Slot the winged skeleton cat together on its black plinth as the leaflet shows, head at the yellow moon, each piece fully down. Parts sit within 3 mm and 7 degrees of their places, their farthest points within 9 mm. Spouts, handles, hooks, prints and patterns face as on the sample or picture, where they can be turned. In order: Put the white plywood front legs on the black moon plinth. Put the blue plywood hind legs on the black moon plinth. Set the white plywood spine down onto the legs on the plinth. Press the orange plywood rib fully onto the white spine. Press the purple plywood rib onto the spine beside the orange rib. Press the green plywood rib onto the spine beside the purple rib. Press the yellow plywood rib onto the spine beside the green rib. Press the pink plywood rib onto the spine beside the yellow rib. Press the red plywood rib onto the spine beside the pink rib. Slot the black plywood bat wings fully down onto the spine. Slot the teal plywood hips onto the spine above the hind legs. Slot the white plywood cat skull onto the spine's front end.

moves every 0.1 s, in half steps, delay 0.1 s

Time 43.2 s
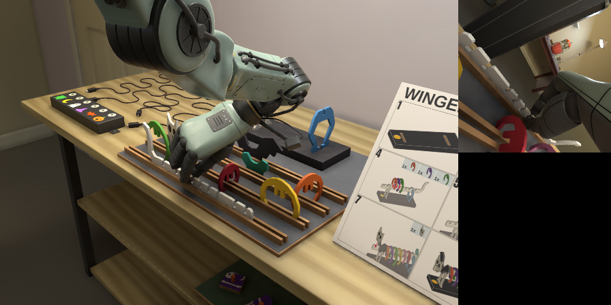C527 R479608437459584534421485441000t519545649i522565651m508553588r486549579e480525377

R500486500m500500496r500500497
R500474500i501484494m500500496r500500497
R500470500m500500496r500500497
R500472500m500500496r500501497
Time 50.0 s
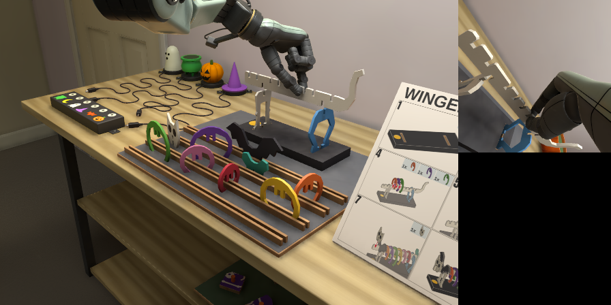C527 R539578483542585467577485562000t520546648i522565650m508554576r486552567e470515399

R500510500
R500514500
R500516500
R500518500
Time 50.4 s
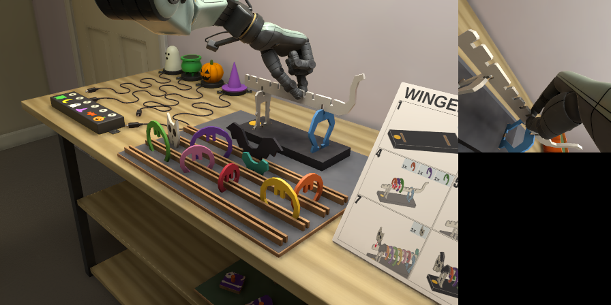C527 R539580483542585467577486563000t520546648i522565650m508554576r486552567e470515399

R500522498t502514495
R502520498
R502512498
hold
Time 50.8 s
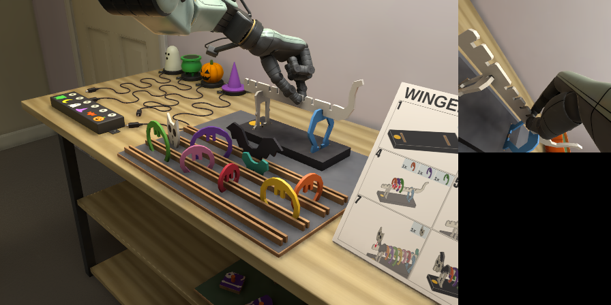C527 R539583484542585467577486563000t520546648i522565650m508554576r486552567e471513401

hold
R505508495504502514500t502511497i502489496
R507506493507506525500t501504499i501496499
R509504493510508529500t500499500i500501500
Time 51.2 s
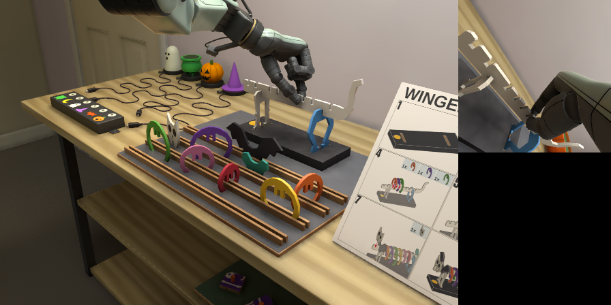C527 R539583484539587469578488562000t519546648i522565650m508554576r486552567e471514400

R509502493512506529500
R509490495512506529500t500499500i500501500
R508478499510508529500
R507472505512508529500t500497500i499503500
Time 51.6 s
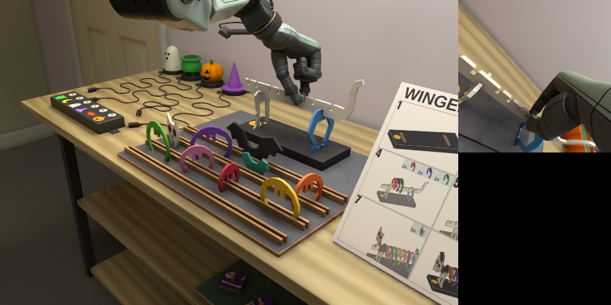C527 R540582483515596475582502557000t519544648i522567650m508554576r486552567e477514398

R505474505511506527500t501495499i499507499m500499503r500498504
R502484504506504515500t501494500i499506500m500497505r500497507
Rt500497500m500499509r500497509
Rt500500501m500500505r500499507
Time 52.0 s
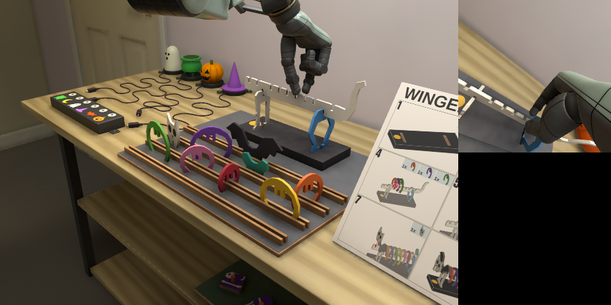C527 R540578484500598480583511554004t520539648i521572650m508553579r486550570e481513398

Rm500500503r500500505
Ri500498500m500500506r500500504
R500500500t500504500i501494500
Rt500506500
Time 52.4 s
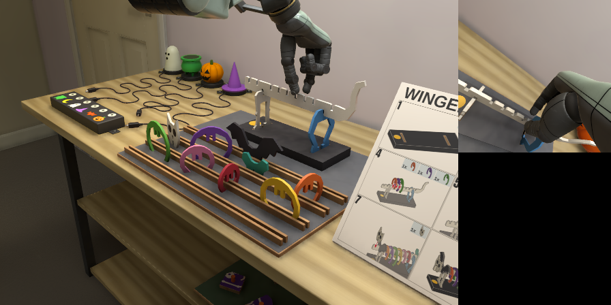C527 R540578484500598480584511554004t520539649i521573650m508552587r486549579e481513398

Ri501494500
Rt500505500i501494500
Rt499505500i500494500
Rt499505500
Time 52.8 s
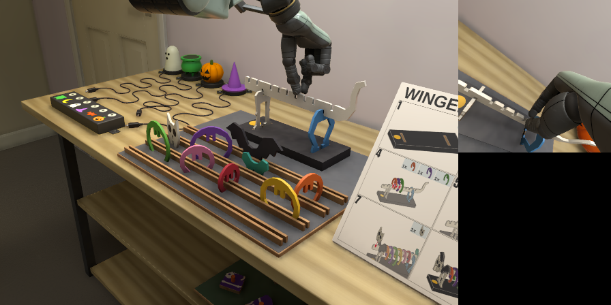C527 R540578484500598480584511554000t520546649i522565651m508552590r486548580e481513398

R502504498t500504498i501494498
R502512498t501505499m500500497r500500497
R500522498t501506498i501494498
R498530496500500502500t501510498i501494498m500500497
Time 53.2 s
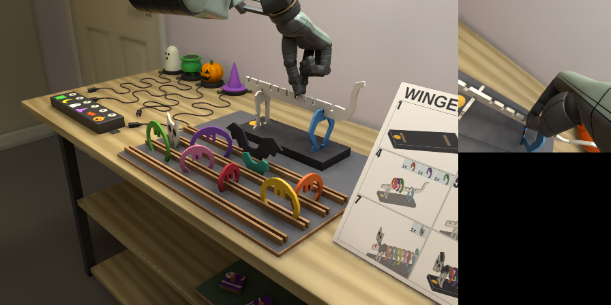C527 R540579484500598480584511554000t519546649i523559649m508552589r486548579e481513398

R496540497m500500498r500500498
R498538496t500503499i499504501m500501500r500500501
R495536495t501505499m500500502
R495542493t503512497i501495498m500500501r500500501
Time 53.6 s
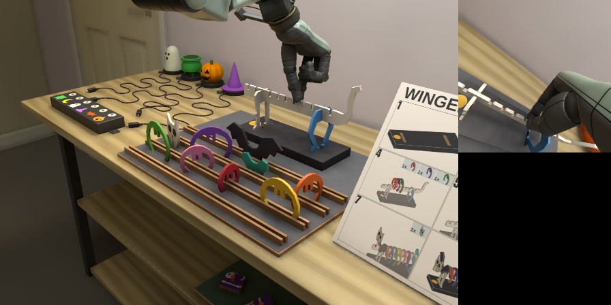C527 R540583485499598481584511554000t517546649i523558649m508553586r486548577e481511399

R497544492m500500499r500500499
hold
hold
R497530492t504512497
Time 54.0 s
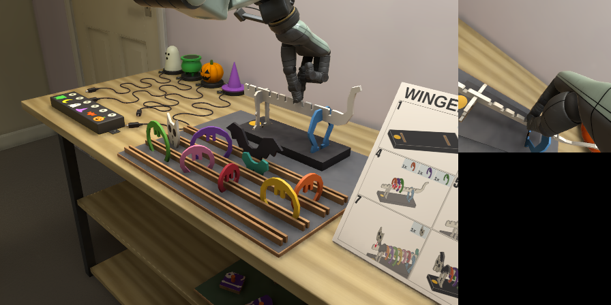C527 R540583485500598482584510554000t516545650i523556648m508553586r486548577e481511399

R497514492498498500500t504507498i499502501m500500501
R497492488502494498500t504496499i498513502m500500502r500500502
R498472480503488496500t503489499i497520502m500500504r500500503
R496464468505480491500t503488500i497519502
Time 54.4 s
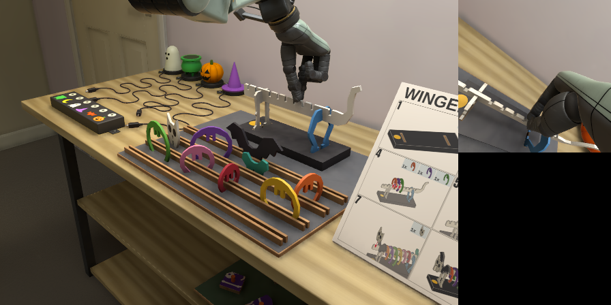C527 R539582484500598482583510556000t516545649i523560650m508553587r486548577e480514397

R495470456505472489500i499512500
R494488448505468487500
R494502448505466487500i500501499
R492510447505466487500
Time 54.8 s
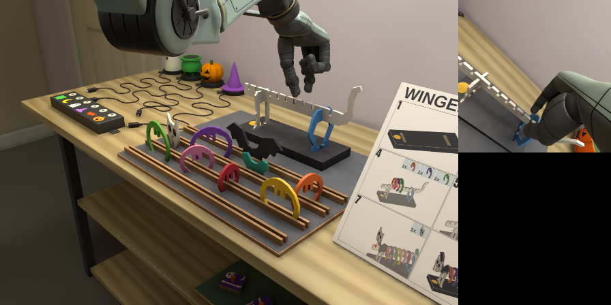C527 R539576476511598487571502571012t519534649i521578651m508553590r486548579e476524383

R494512446505466487500
R493512444505466487500
R493512444505466489500
R494512446505466489500
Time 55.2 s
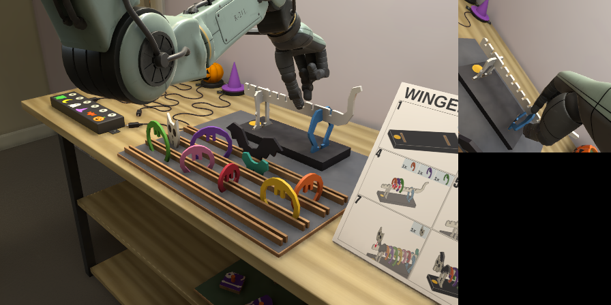C527 R538578465523597495550493586013t519533649i521578650m508553590r486548579e469532366

R496512448505466487500
R496514446505466487500
R493514444505466487500
R493512444505466487500
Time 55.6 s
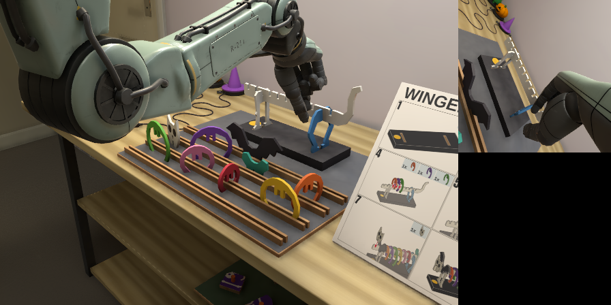C527 R537581453532595506525486596013t519533649i521578650m508553590r486548579e463536352

R496514446505466489500
R496514446505466489500
R496514446505466487500
R496514446505466487500
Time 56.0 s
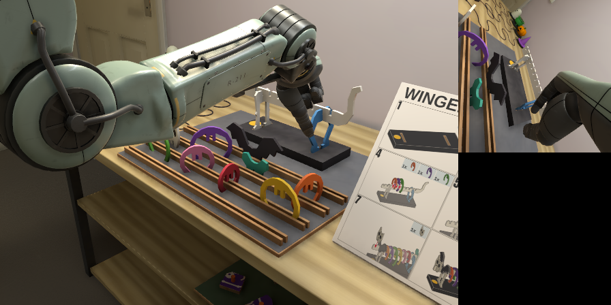C527 R536583442537591519498481598013t519533649i521578650m508553590r486548579e457537342

R498514446505466487500
R498514446505466487500
R496514448503466488500
R498514452503468490500
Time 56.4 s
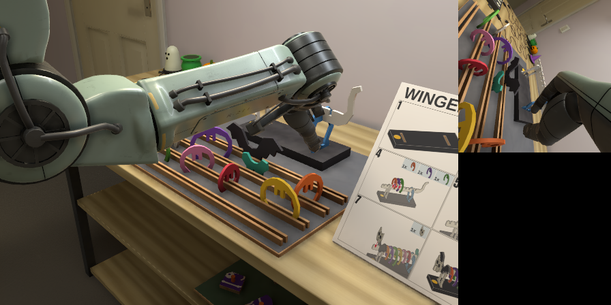C527 R535586430540586533471478593013t519533649i521578650m508553590r486548579e453537338

R499516456503470490500
R498514468501478492500
R498510480500488496500
R499506492
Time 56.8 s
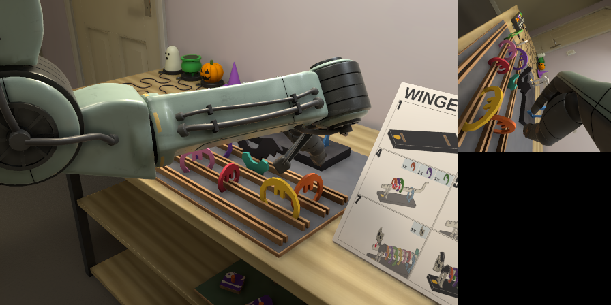C527 R534588422539581544450479584013t519533649i521578650m508553590r486548579e453537338

R502502498498498500500
hold
R500500500500500500500
hold
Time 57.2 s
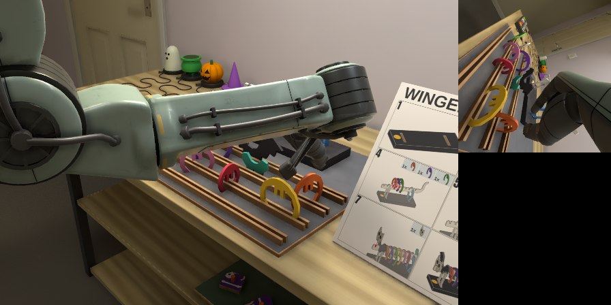C527 R534589421538581544448479583013t519533649i521578650m508553590r486548579e454537338

R500504500t500504500i500498500
R500514500t500507500i501494500
R500526500
R500534500t500506500i501494500
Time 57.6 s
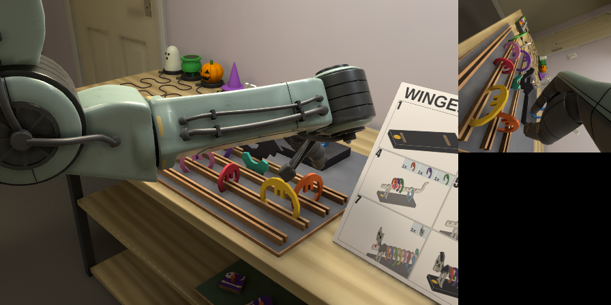C527 R534590421538581545448479583009t519536649i521576650m508553590r486548579e454537338

R500536500t500506500i500494500
R500530500t500506500i500495500
R500522500t500506500i501494500
R500512500498500500500t500506500i501494500
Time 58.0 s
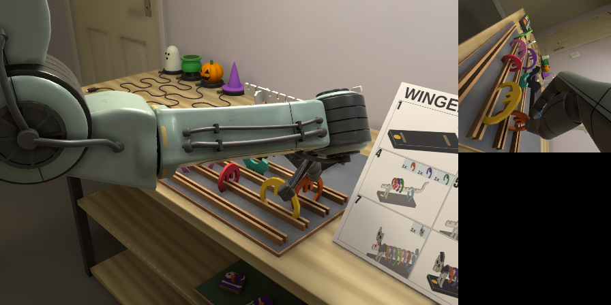C527 R534597421538581545448479583000t520544649i521569651m508553590r486548579e455537339

Rt501506498i501493498m500500499
Rt502518493i503481492m500500496r500500497
Rt505530486i506470485r500500496
Rt505533484i506468483m500500496
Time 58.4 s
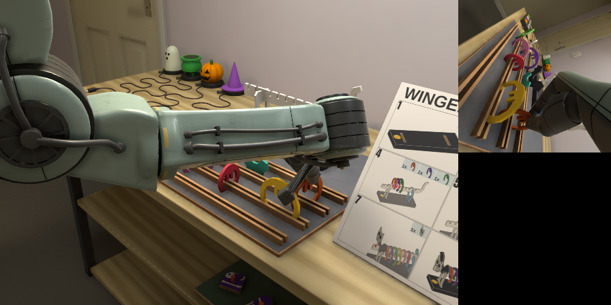C527 R534599421538581544448480583000t519546649i522566651m508553589r486548579e456537339

Rt505534484i506467483m500500496r500500497
R500498500m500500496r500500497
R500490500t505533485m500500496r500500497
R500480502m500500496r500501497
